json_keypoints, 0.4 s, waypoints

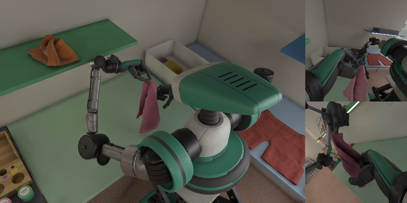R 339 -40 231, -29 88 -37, 95 31 -1, 40, tips 15 9 124, 15 84 125, 6 44 75, -10 40 66, -22 39 60. L 389 -4 359, -69 -35 -64, -23 94 -27, 0, tips 17 -40 123, 17 -56 124, 6 -45 63, -10 -43 56, -22 -42 51. Base. Camera -160 515 1015, 48 -50 -72, -65 -76 9
{"right": {"points": [374.1, -146.1, 274.5, 310.6, -49.4, 230.9, 367.3, -30.9, 230.3], "thumb": [14.5, 9.1, 124.0], "index": [14.9, 83.8, 125.3], "middle": [6.5, 43.5, 74.6], "ring": [-9.8, 40.0, 66.3], "little": [-21.5, 39.4, 60.0]}, "left": {"points": [471.2, 37.9, 435.3, 386.5, 5.1, 356.2, 391.1, -13.6, 361.7], "thumb": [17.0, -40.4, 122.7], "index": [16.7, -56.5, 124.4], "middle": [6.1, -45.4, 62.8], "ring": [-9.8, -43.4, 55.7], "little": [-21.7, -41.5, 51.2]}, "base": [0.0, 0.0, 0.000]}

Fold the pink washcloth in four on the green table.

{"right": {"points": [374.2, -146.0, 274.7, 310.6, -49.5, 230.9, 367.3, -30.8, 230.4], "thumb": [14.7, 8.8, 124.0], "index": [14.9, 84.0, 125.3], "ring": [-10.6, 40.1, 66.3], "little": [-21.4, 39.4, 60.1]}, "left": {"points": [471.3, 37.9, 435.3, 386.5, 5.1, 356.3, 391.1, -13.6, 361.7], "thumb": [16.6, -52.6, 117.8], "index": [18.7, -43.4, 119.2], "middle": [6.0, -45.5, 62.8], "ring": [-9.9, -43.7, 55.5], "little": [-21.4, -41.5, 51.2]}, "base": [-0.1, 0.0, 0.000]}
